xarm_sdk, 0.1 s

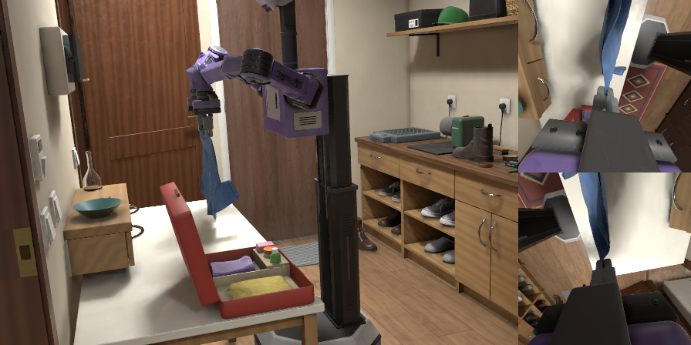R 401 -94 375, 0 0 -100, 100 -1 0, 3. L 403 103 376, 0 0 -100, -100 1 0, 4. Base. Camera 677 2078 619, -22 -96 -20, -97 24 -7
right.set_servo_cartesian([401.0, -93.6, 375.4, 179.9, -0.1, 89.4])
right.set_gripper_position(28)
left.set_servo_cartesian([402.7, 102.7, 375.5, -179.7, 0.2, -90.7])
left.set_gripper_position(34)
base.move(0.0, 0.0, 0.0)

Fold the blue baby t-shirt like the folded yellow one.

right.set_servo_cartesian([402.3, -92.1, 381.5, 179.9, 0.0, 90.5])
right.set_gripper_position(21)
left.set_servo_cartesian([400.6, 104.4, 382.0, -179.8, -0.1, -89.6])
left.set_gripper_position(24)
